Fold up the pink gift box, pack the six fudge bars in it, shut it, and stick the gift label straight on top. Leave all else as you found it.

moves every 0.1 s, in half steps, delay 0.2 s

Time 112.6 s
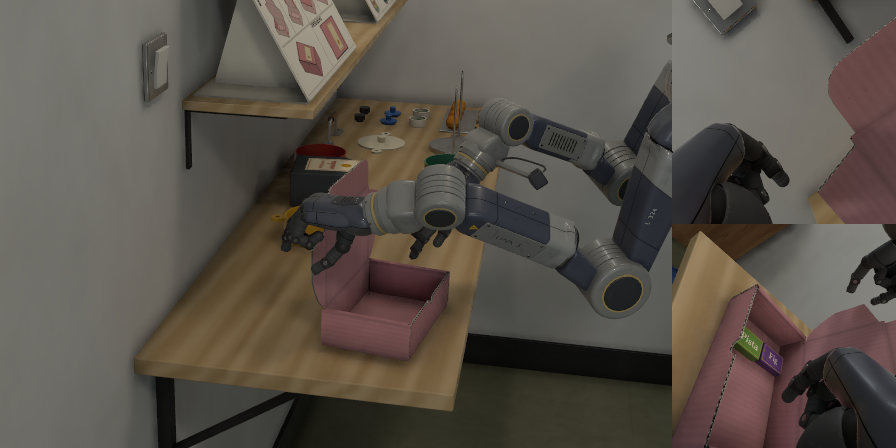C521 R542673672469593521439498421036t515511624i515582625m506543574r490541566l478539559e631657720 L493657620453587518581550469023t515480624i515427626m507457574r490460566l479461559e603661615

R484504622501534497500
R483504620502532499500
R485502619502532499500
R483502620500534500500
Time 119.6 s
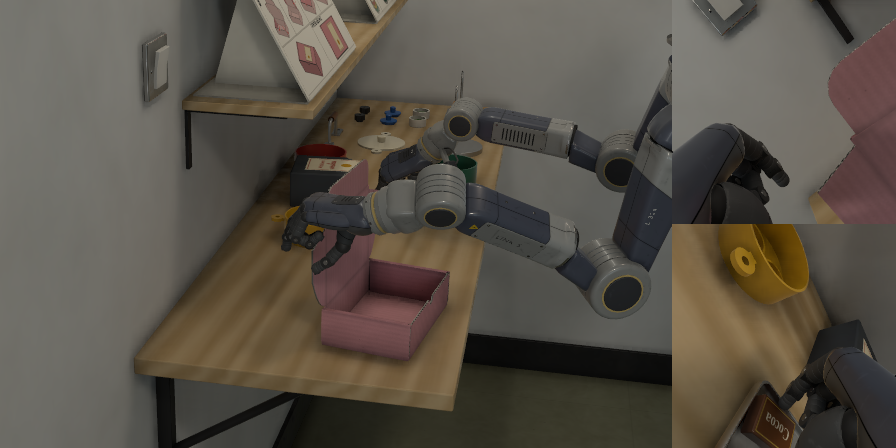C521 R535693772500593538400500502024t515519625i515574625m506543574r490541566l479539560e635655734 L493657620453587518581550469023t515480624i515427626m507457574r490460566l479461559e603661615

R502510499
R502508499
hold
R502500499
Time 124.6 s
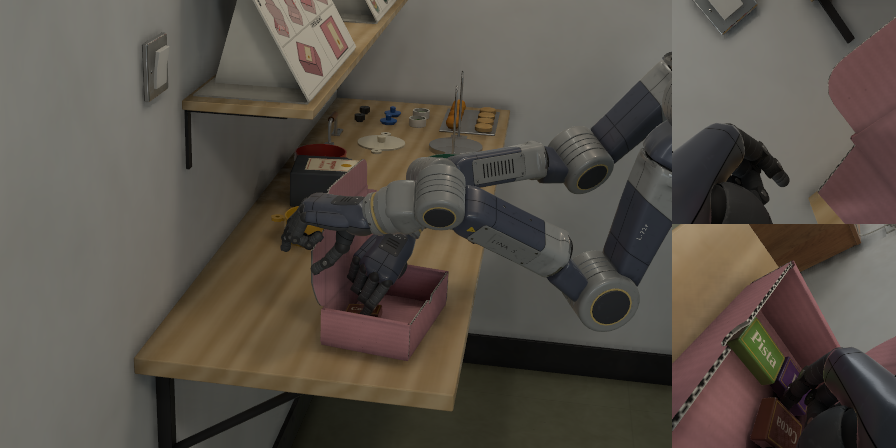C521 R518695655465593513465500406017t513525624i516570625m507545562r490543556l478542551e610649712 L493657619453587518581550470023t515480624i515427626m507457574r490460566l479461559e599667616

Re493530503 Le475526502
Re492526501 L503498501e477524501
R503498501e492522501 Le480520500
Re494518500 Le485516500
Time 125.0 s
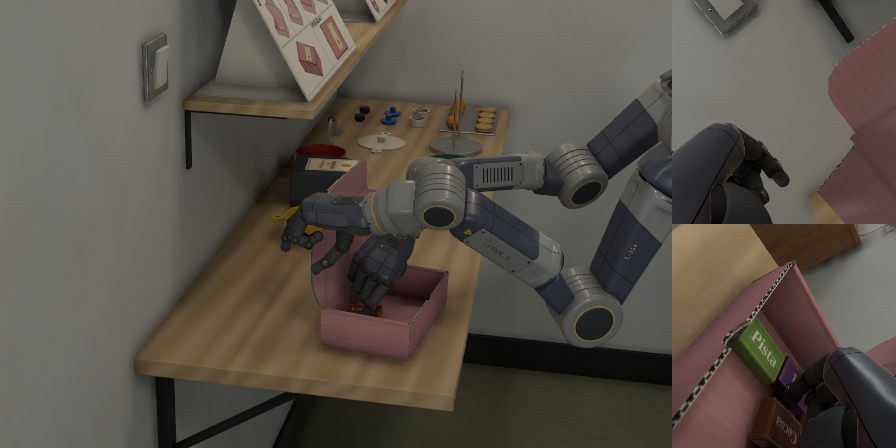C521 R518695656465593513465500406017t514525624i516570625m507545562r490543556l478542551e609656713 L493657619453587518581550470023t515480624i515427626m507457574r490460566l479461559e594674616

Re494512500 L503498501e487512501
R503500501 Le494508500
hold
Rt504520495
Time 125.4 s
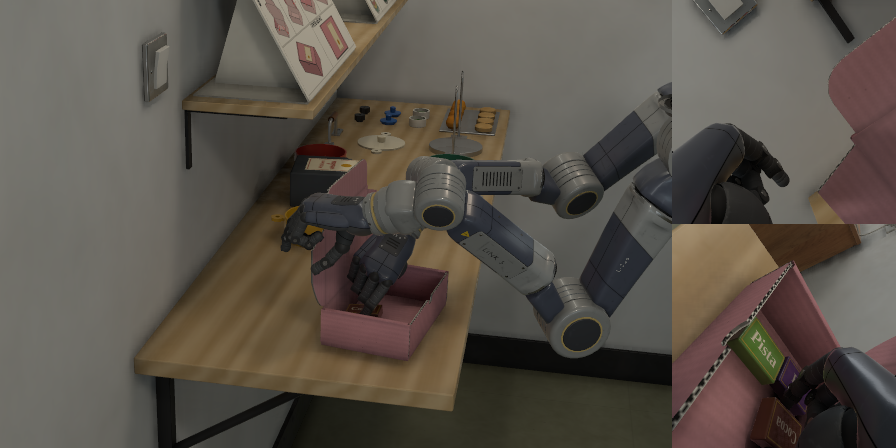C521 R518695655465593513465500406017t514525624i516570625m507545562r490543556l478542551e607660713 L493657619453587518581550470023t515480624i515427626m507457574r490460566l479461559e591677616

hold
hold
Rt502514497i501486497
Rt500504499i500496499
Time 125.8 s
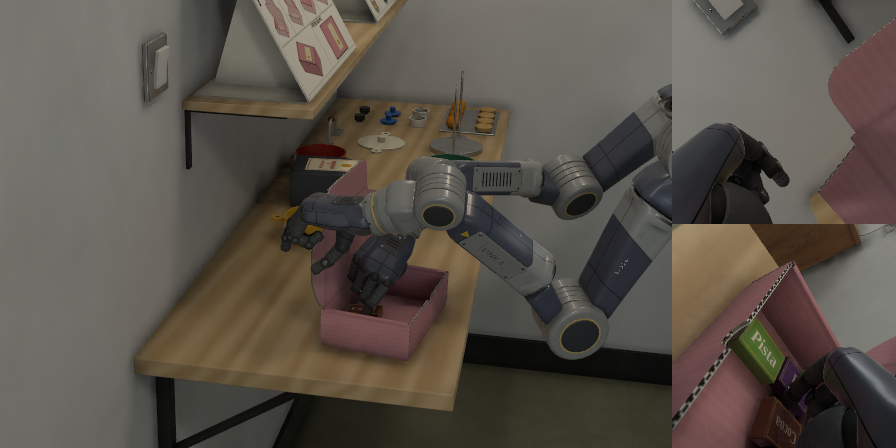C521 R518695655465593513465500406017t515525624i516570625m507545562r490543556l478542551e607661713 L493657619453587518581550470023t515480624i515427626m507457574r490460566l479461559e590678616

Rt499499500i500501500
Rt499498500i500502500
Rt500497500i501503500
Rt500495500i500504500m500500501
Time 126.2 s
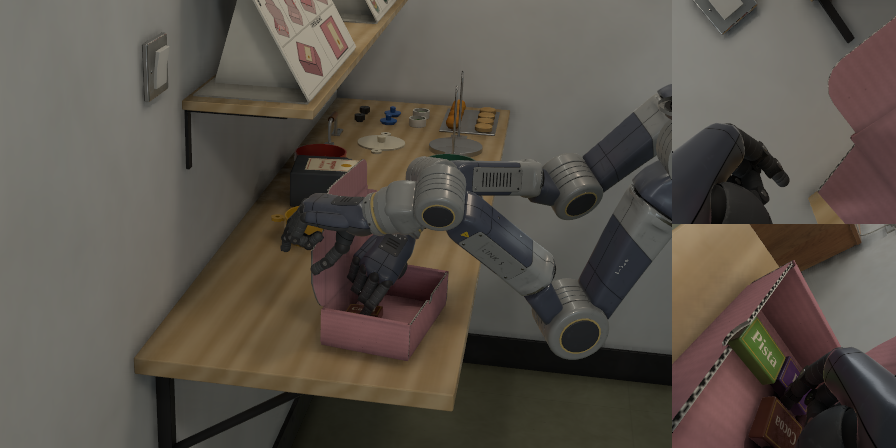C521 R518695655465593513465500406019t515523624i516571625m507545562r490543556l478542551e607661713 L492657619453587518581550470023t515480624i515427626m507457574r490460566l479461559e590678616

Rt500494500i500506500m500499505r500500503l500499501
Ri499505500m500498507r500498506l501498505
Rt500498500i499503500m500498507r500496505l500499504
Rm500500506r500498505l501499506
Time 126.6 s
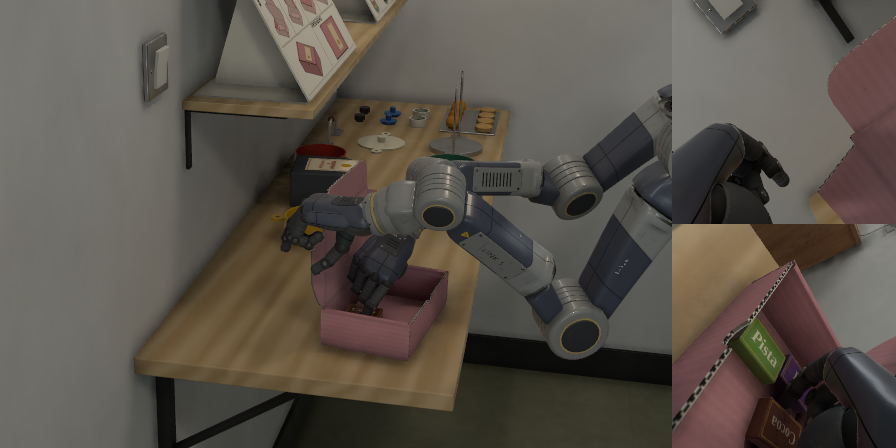C521 R518695655465593513465500406026t515518624i516576625m507544564r490543557l478541551e607661713 L492657619453587518581550470023t515480624i515427626m507457574r490460566l479461559e590678616

R501494502i499500500m500501505r500499504
R501482502r500501503l501499504
R503466501i500499500r500500502l500500502
R505442502l500500501
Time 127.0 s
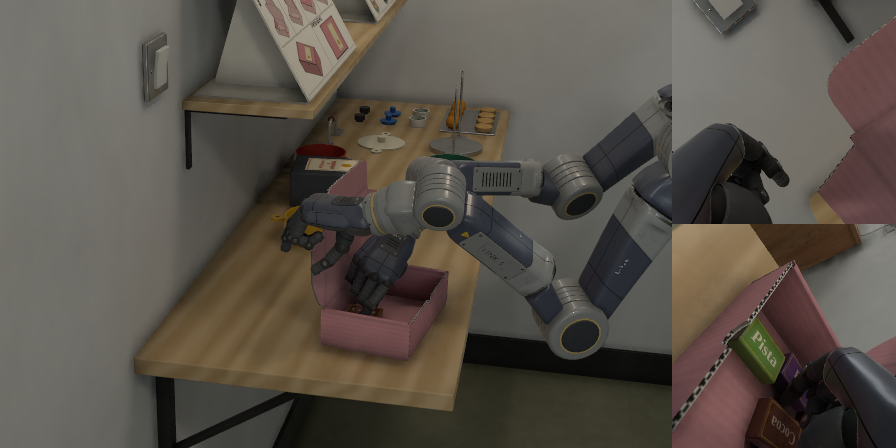C521 R518695656465593513465500406029t515516624i515578625m507543573r490540564l479539557e607661713 L492657619453587518581550470023t515480624i515427626m507457574r490460566l479461559e590678616

R510424509
R528422530500498500500
R550434553499496498500
R570456575499494498500
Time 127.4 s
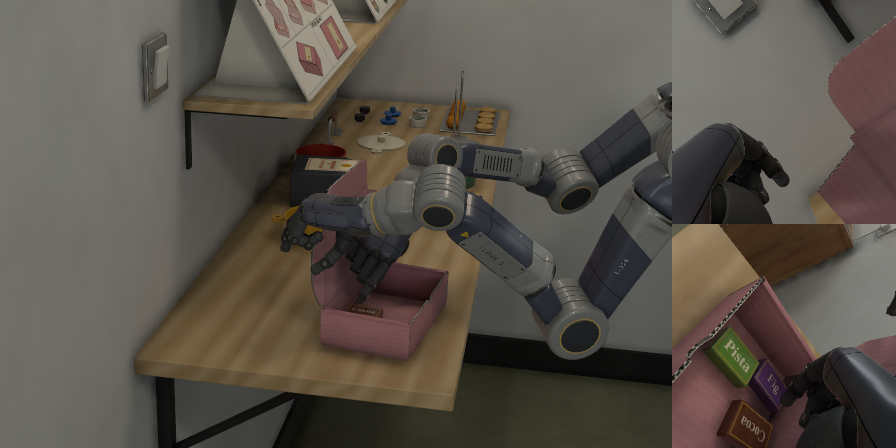C521 R519681657465593513465500406029t515516624i515578625m507544574r490540566l479539559e605658716 L492657619453587518581550470023t515480624i515427626m507457574r490460566l479461559e590678616

R578478589499494498500
R570490601500494496500
R555496607500494496500
R539500614
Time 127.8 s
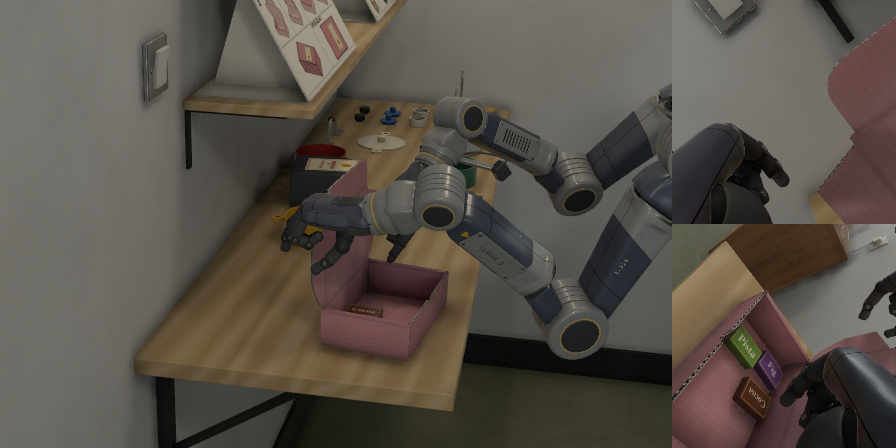C521 R532673671464593511469499405029t515516624i515578625m507544574r490540566l479539559e612664725 L493657620453587518581550469023t515480624i515427626m507457574r490460566l479461559e590678616

R526502619499496498500
R522504621501494497500
R522504621500494496500
R520504622
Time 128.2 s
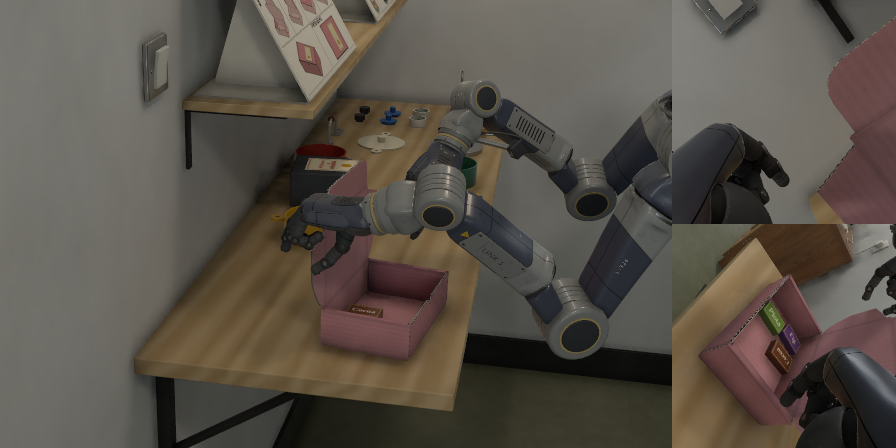C521 R541673695465593510472500404029t515516624i515578625m507544574r490540566l479539559e621669734 L492657619453587518581550469023t515480624i515427626m507457574r490460566l479461559e590678616

R520502622499496498500
R520502622499494498500e516484548
R520502620501494497500
R520502620501496497500
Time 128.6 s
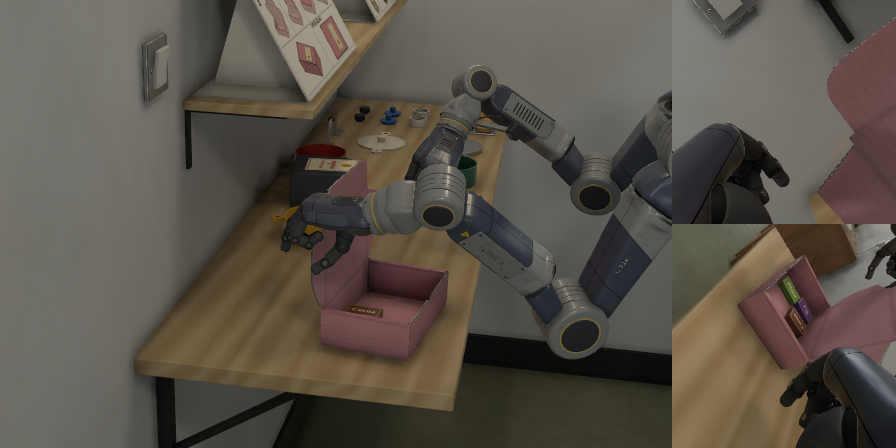C521 R545674722466594508476500403029t515516624i515578625m507544574r490540566l479539559e627669743 L493657620453587518581550469023t515480624i515427626m507457574r490460566l479461559e590678616

R520502620501496497500
R521502619501496497500
R521502619499496498500
R520500620500496500500
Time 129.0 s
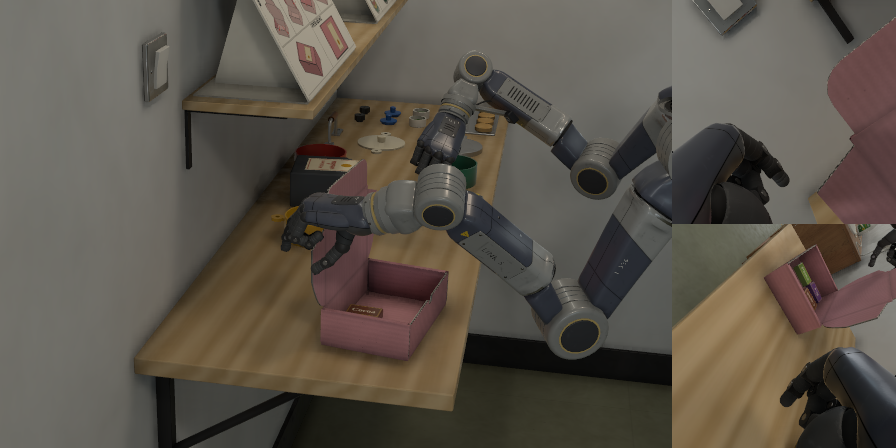C521 R550675752468594507480500402029t515516624i515578625m507544574r490540566l479539559e630662755 L493657620453587518581550469023t515480624i515427626m507457574r490460566l479461559e590678616

R520500620502496499500
R519502618501496497500
R518506612501496497500
R517526593
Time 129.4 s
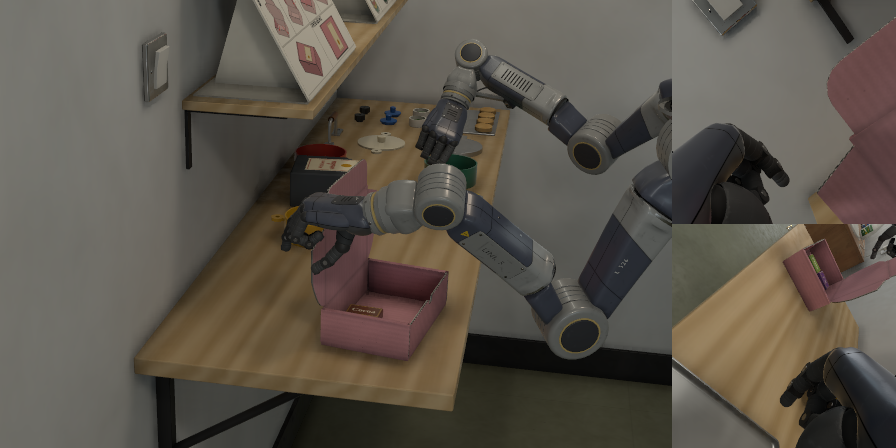C521 R553675775468595505483500401029t515516624i515578625m507544574r490540566l479539559e629654762 L493657620453587518581550469023t515480624i515427626m507457574r490460566l479461559e590678616

R514546570502498499500
R508558540
R503560512
R502540499
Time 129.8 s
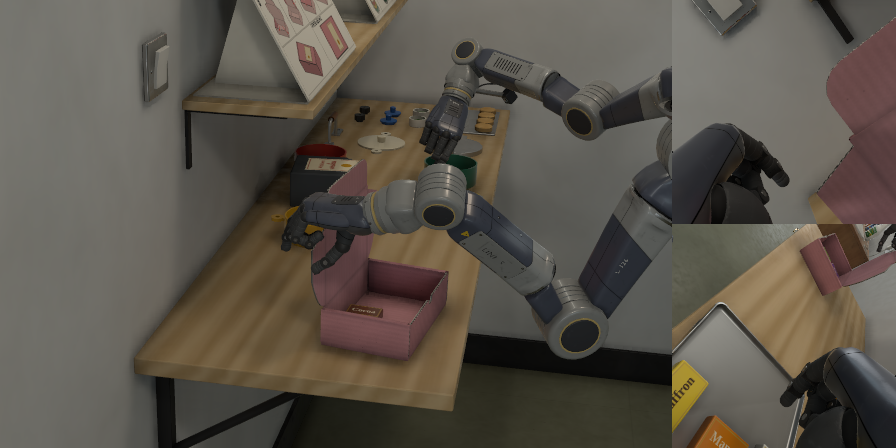C521 R557681796469595504485499401029t515516624i515578625m507544574r490540566l479539559e626639769 L493657620453587518581550469023t515480624i515427626m507457574r490460566l479461559e590678616

R503514497
R503500497
hold
hold
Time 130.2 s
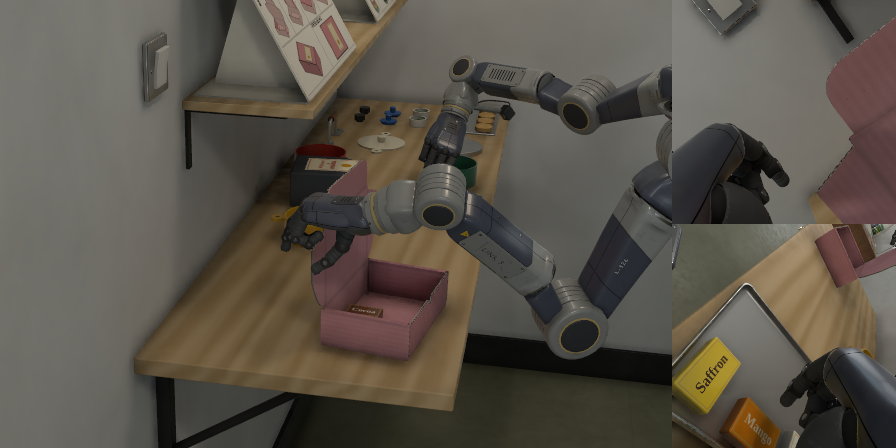C521 R557689798469595504486500401029t515516624i515578625m507544574r490540566l479539559e625638768 L493657620453587518581550469023t515480624i515427626m507457574r490460566l479461559e590678616

hold
hold
R502498495
hold
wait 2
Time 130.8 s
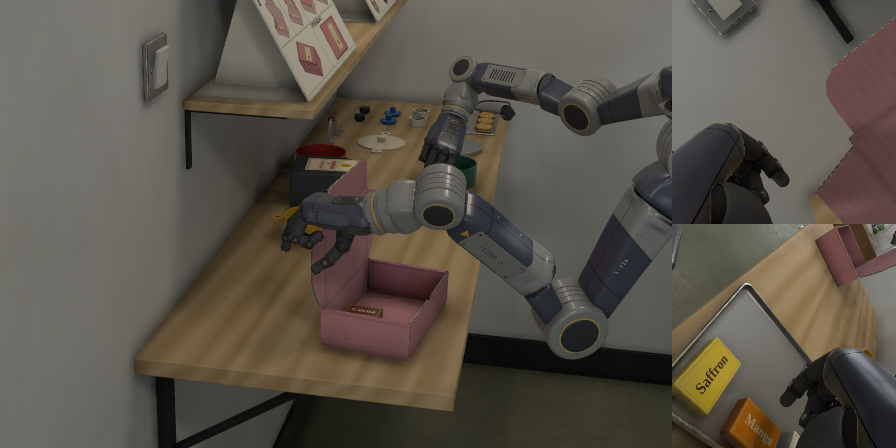C521 R557689797469595505485500401029t515516624i515578625m507544574r490540566l479539559e625639768 L493657620453587518581550469023t515480624i515427626m507457574r490460566l479461559e590678616

R503502503500504500500t500501500i500499500
R506506508500510500500t501512498i501489498m500500499r500500499l500500499
R505508507t500503500i500497500m499500500r500500501l501500500
R503508501t501512498i501489498m500500499r500500499
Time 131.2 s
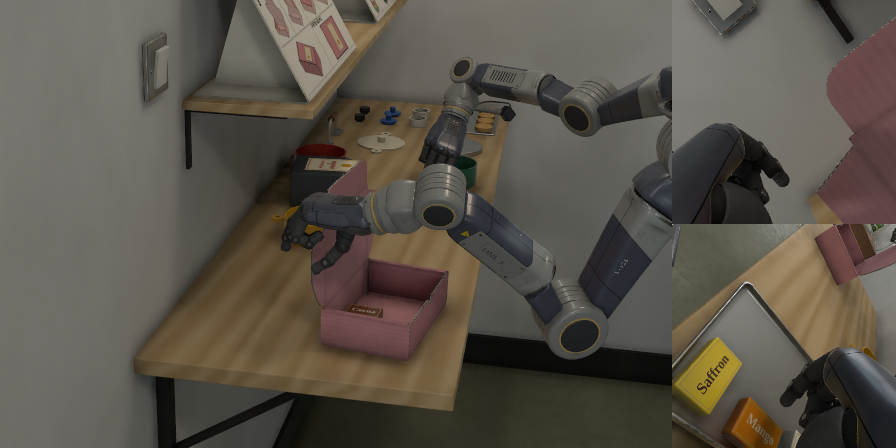C521 R557690798470595505483500401028t515517624i515577625m507544574r490540566l479539559e625639768 L493657620453587518581550469023t515480624i515427626m507457574r490460566l479461559e590678616

R501506497t500496501i500503501m500500501r500500501l500500501
R503506497
R503506497i499506501
R503504497
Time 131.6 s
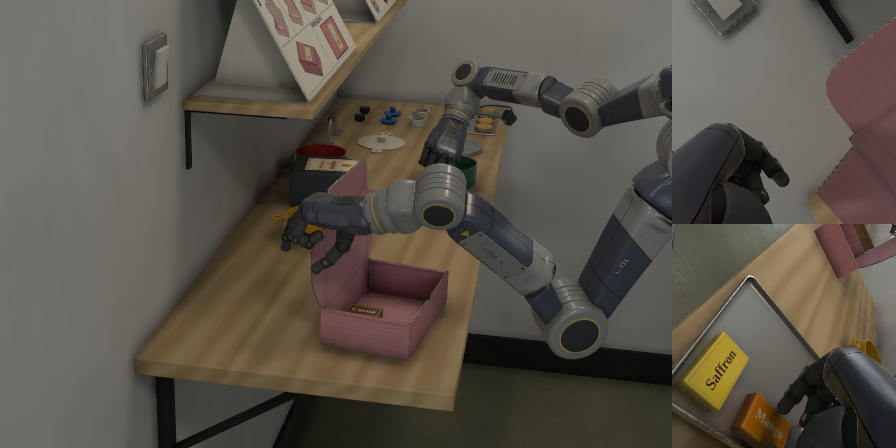C521 R557692799470595506481500402018t515524624i516570625m506544574r490540566l479539560e626640768 L493657620453587518581550469023t515480624i515427626m507457574r490460566l479461559e590678616

R501500491
R501500487
R502500484
R500498485
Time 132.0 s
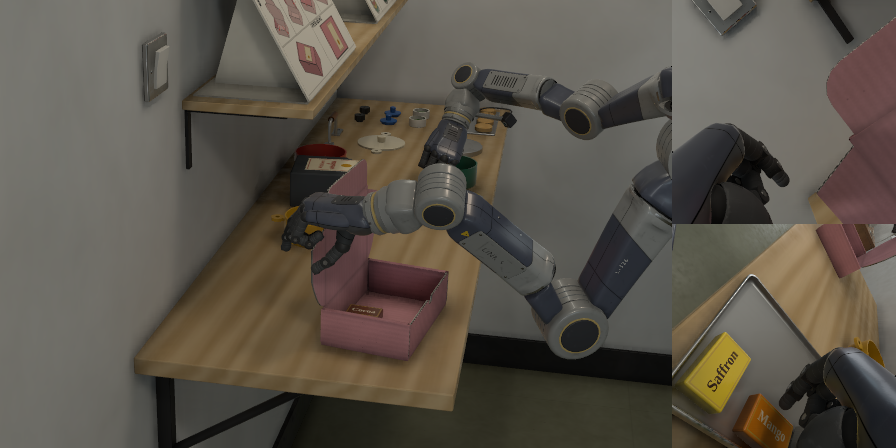C521 R557693798470595506481500402024t515519625i515574625m506544574r490540566l478539560e626641768 L493657620453587518581550469023t515480624i515427626m507457574r490460566l479461559e590678616

R499500487
R501502491
R502508495
R502512499
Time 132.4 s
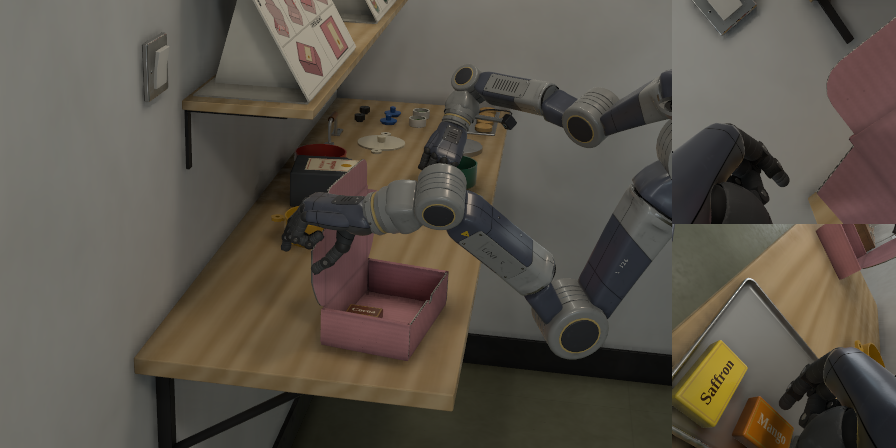C521 R557693796470595506481500402024t515519625i515574625m506544574r490540566l478539560e627644767 L493657620453587518581550469023t515480624i515427626m507457574r490460566l479461559e590678616

R502510499
R501506497
hold
hold
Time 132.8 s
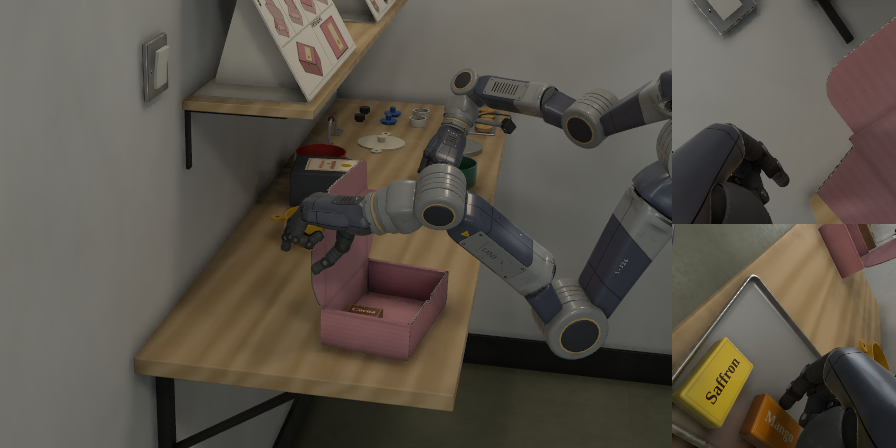C521 R556696795470595506481500402024t515520624i515574625m506544574r490540566l478539560e627645767 L493657620453587518581550469023t515480624i515427626m507457574r490460566l479461559e590678616

R503502501t500506500i500496500
hold
Ri500496500
R504496498t501505500i500496500
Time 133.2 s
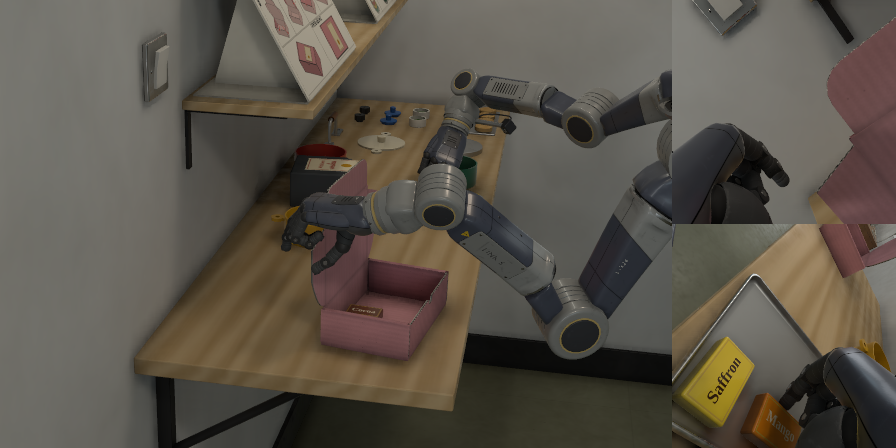C521 R557696796470595506481500402021t515521625i515573625m506544574r490540566l478539560e627644767 L493657620453587518581550469023t515480624i515427626m507457574r490460566l479461559e590678616

R504472498t501505499m500500499r500500499
R501440493t501511497i501489497m500500497r500500497l501500497
R498420470500502500500e514510503
R498422442t500508498i501491498m500500497r500500497
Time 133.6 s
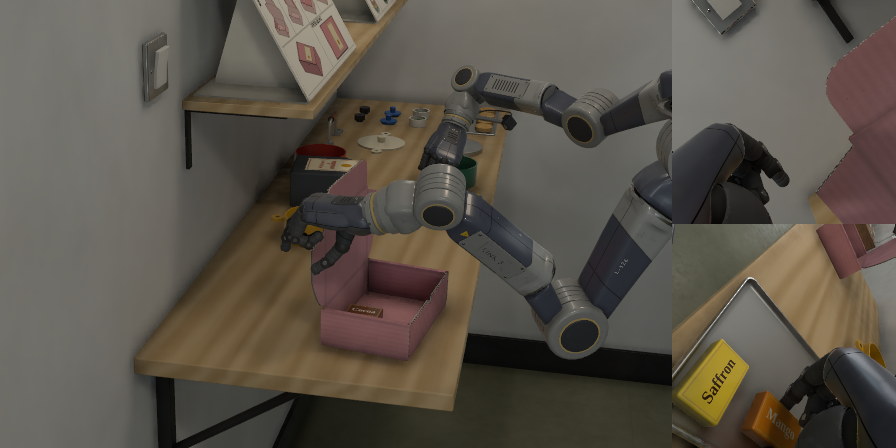C521 R557692796470595506481500402018t515524625i515572626m506544574r490540566l478539560e627644767 L492657620454587518581550469023t515480624i515427626m507457574r490460566l479461559e590678616

R495450409500504500500t500509498m500500497r500500497l501500497
R490478383t501511498i502489498m500500497r500500497
R489492370498504501500t501513497i502487497m500500497r500500497
R489492370498506501500t501515496i502485496m500500497r500500497l500500498
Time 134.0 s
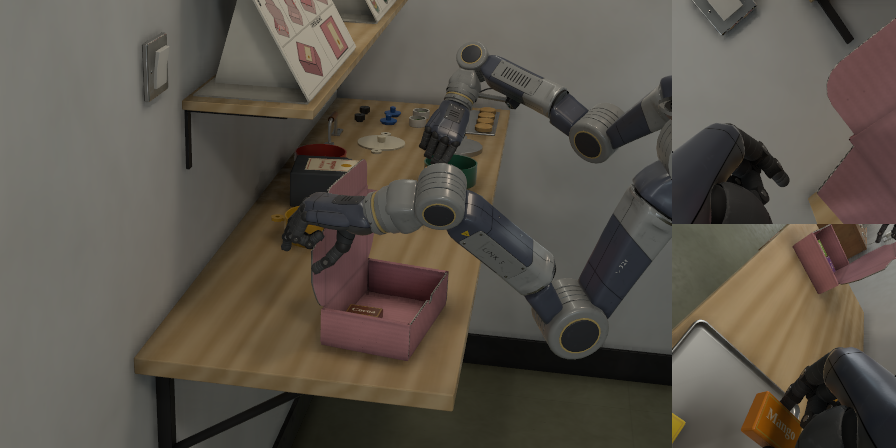C521 R555679781470595507478501402018t515524624i515571625m507544570r490540562l479539556e631651765 L493657620453587518581550469023t515480624i515427626m507457574r490460566l479461559e590678616

R490492372t501517496i502483496m500500497l500500498
R490492372500504500500t501519495i502482495m500500497r500501497l500501498
R488492373498504501500t501517496i502484496m500500497e496528460
R488492373498504501500t501511498i501490498l500501499e494522464
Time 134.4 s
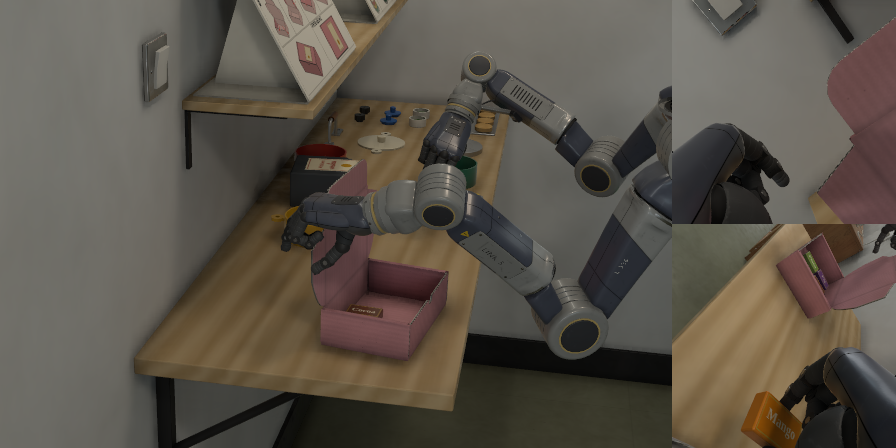C521 R553677753470595508475501403017t515525624i515570625m507544566r490540559l479539553e632664754 L493657620453587518581550469023t515480624i515427626m507457574r490460566l479461559e590678616

R490492372498504501500t501513497i501488497m500501498r500501499l500501499
R490492372500506500500t501508499i501492499
R489492375500506500500r500501499l500501499
R491492374498504501500r499501499
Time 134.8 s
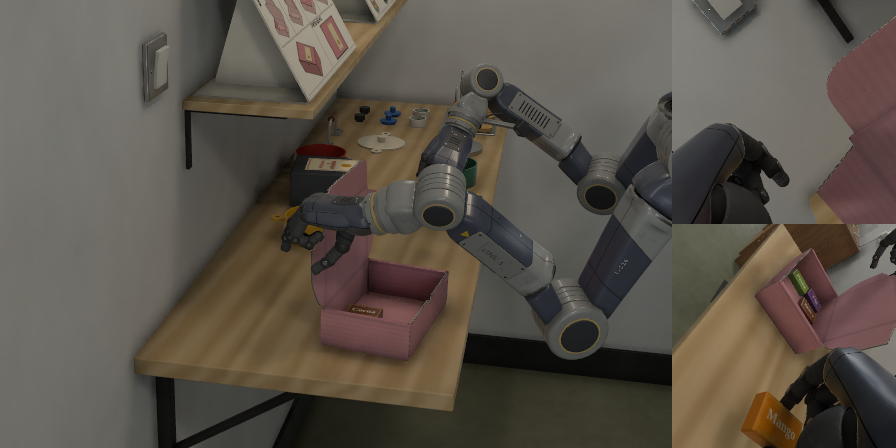C521 R550676725470595509472500404018t515524624i515570625m507544563r490541557l478541552e631670745 L493657620453587518581550469023t515480624i515427626m507457574r490460566l479461559e590678616

R491492374498504501500r499502499
R490492372500504500500
R488492373501504502500t501509498i501491498
R485494376499504503500t501511497i501489497
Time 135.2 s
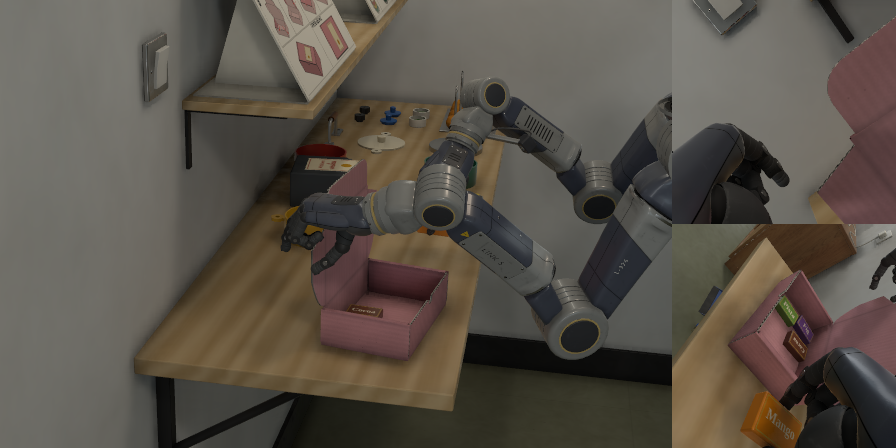C521 R547674697471595510468500405018t515524625i515571625m507545563r490542556l478542551e626671737 L493657620453587518581550469023t515480624i515427626m507457574r490460566l479461559e590678616

R473500379498504501500t501513497i501487497
R462508384t501515496i502485496
R453520387t501517496i502483496
R453532398t501519495i502482495
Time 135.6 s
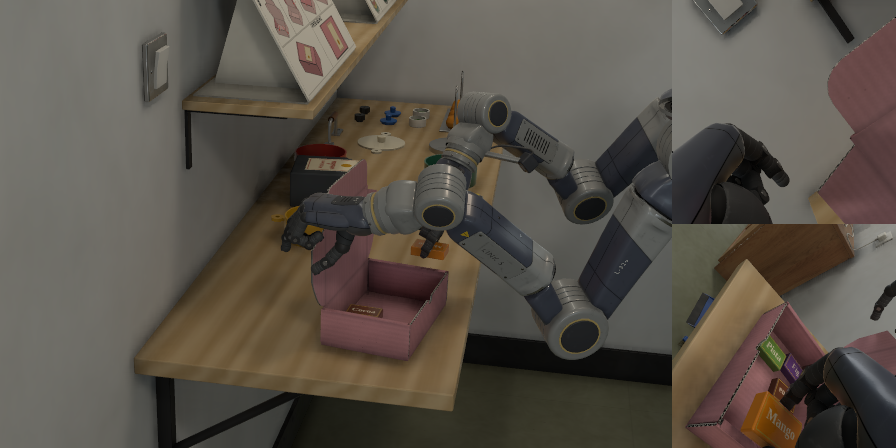C521 R542674670471595511465501406018t515524624i515570625m507545563r490543556l478542551e616668727 L493657620453587518581550470023t515480624i515427626m507457574r490460566l479461559e590678616

R467560431
R483582470
R495580493t502519495i503482495
R501560502
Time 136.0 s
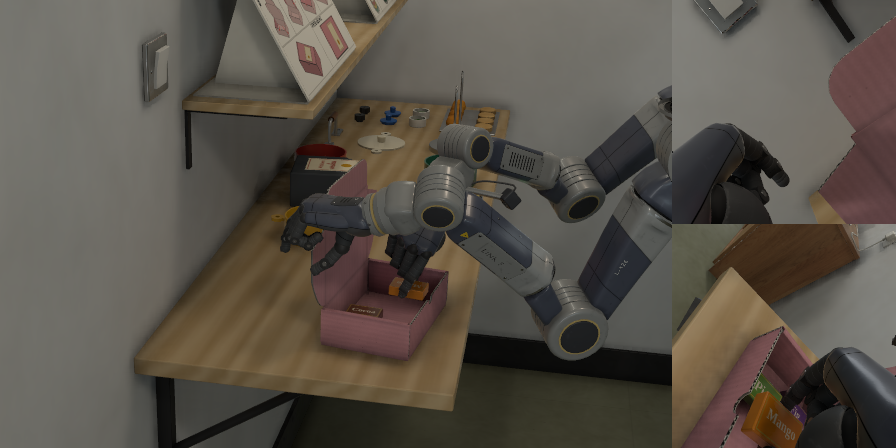C521 R533685651472595511465501406018t514525624i515570625m507545563r490543556l478542551e609663715 L492657619453587518581550470023t515480624i515427626m507457574r490460566l479461559e590678616

R502532504t501516496i502485496
Rt501510498i501491498
R503500503t501508498i501493498
hold
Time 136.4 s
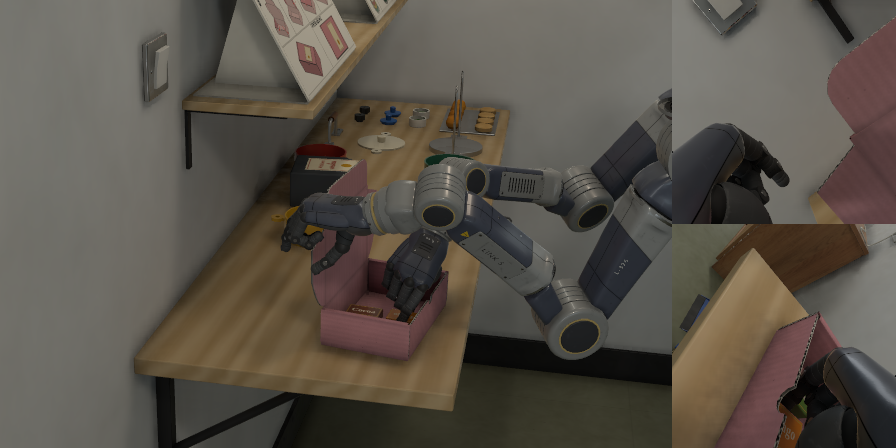C521 R532695650471595511465500406018t514525624i515570625m507545563r490543556l478542551e613667715 L493657620453587518581550469023t515480624i515427626m507457574r490460566l479461559e590678616

Rt500506499i501494499
Rt500502500i500498500
Rt500499500i500501500
Rt500498500i500502500
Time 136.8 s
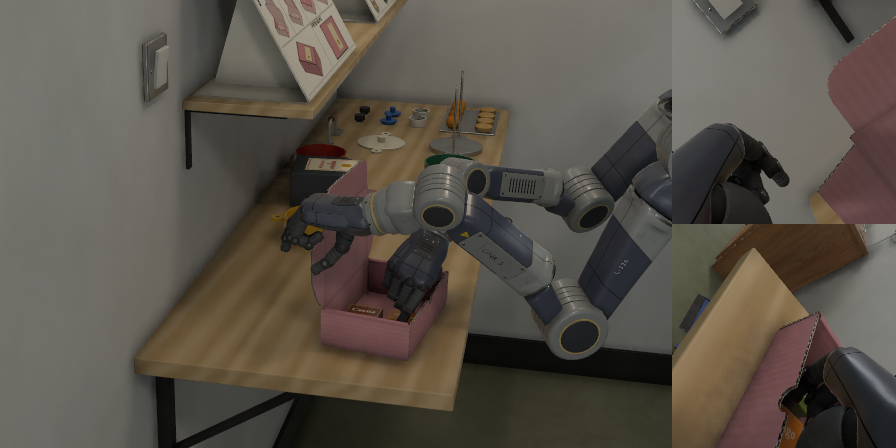C521 R533695650471595511465500406019t515524624i515571625m507545563r490543556l478542551e613667715 L492657619453587518581550470023t515480624i515427626m507457574r490460566l479461559e590678616

Rt500497500i500503500
Rt500496500i500504500
Rt500492500i500507500m500499505r500498504l500498504
Rm500499506r500499504l500499503
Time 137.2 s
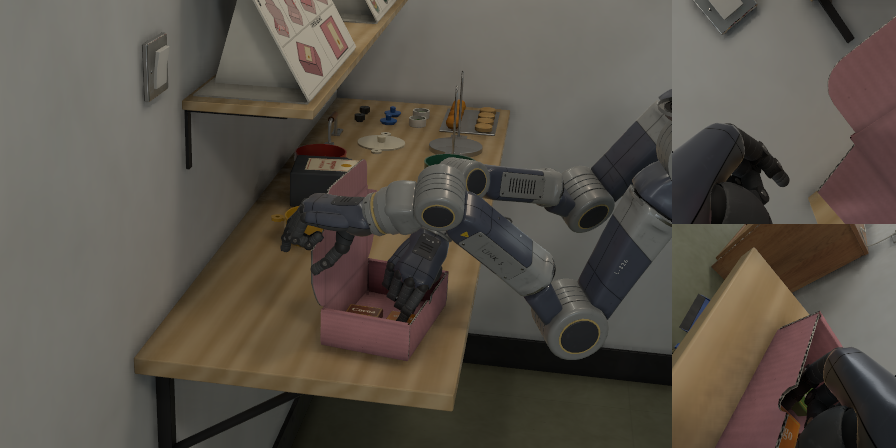C521 R533695650471595511465500406024t514521624i515574625m507545563r490543556l478542551e613667715 L492657619453587518581550470023t515480624i515427626m507457574r490460566l479461559e590678616

Rm500500506r500498507l501498506
Rm500500506l501499504
R501496502m500500505r500500503l500500503
R501484502m500500504r500500502l500500502
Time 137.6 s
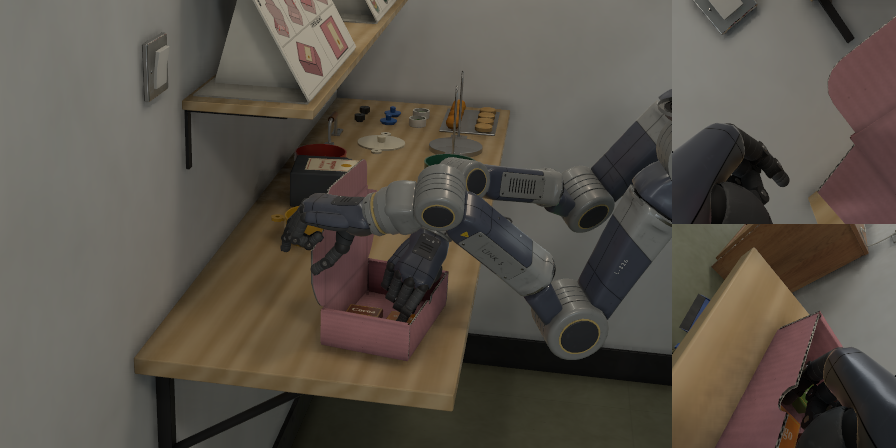C521 R533695650471595511465500406032t514514624i515580625m507544569r490541562l478539556e613667715 L492657619453587518581550470023t515480624i515427626m507457574r490460566l479461559e590678616

R503468501i500499500r500500502
R503444501e481478506
R505424507r500500502l501500501
R519422531501498502500r500500501
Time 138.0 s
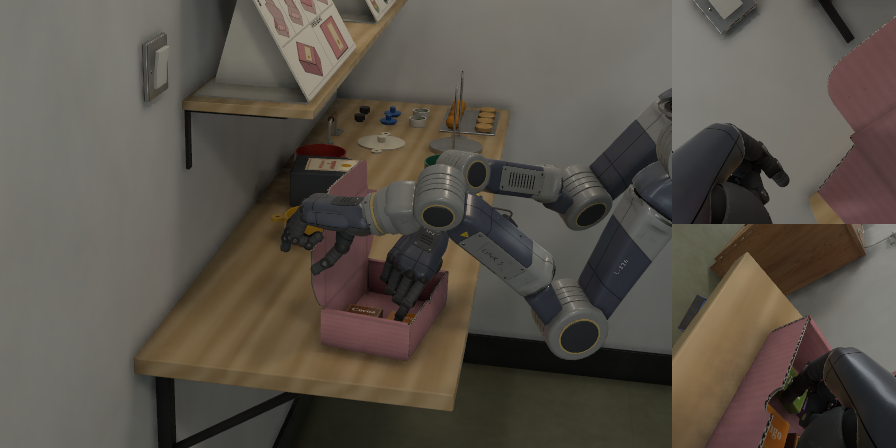C521 R533689651471595511465500406033t514514624i515579625m507544574r490540565l478539559e611665715 L492657619453587518581550470023t515480624i515427626m507457574r490460566l479461559e590678616

R534430560502498506500
R545452587503498507500
R550476605505496507500
R541490613505496507500
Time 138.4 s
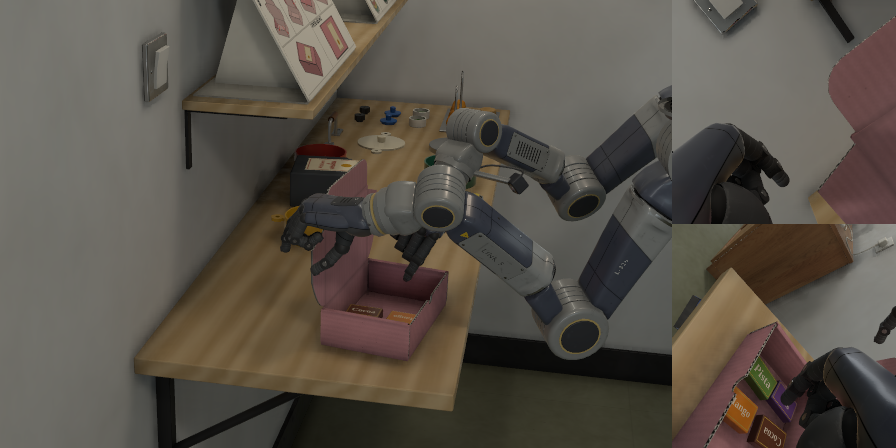C521 R538674662467594512466500406032t514514624i515579625m507544574r490540566l479539559e613665722 L492657619454587518581550470023t515480624i515427626m507457574r490460566l479461559e590678616

R525496617504496505500
R511500621504498505500
R501502623504498505500
R497504623503498503500
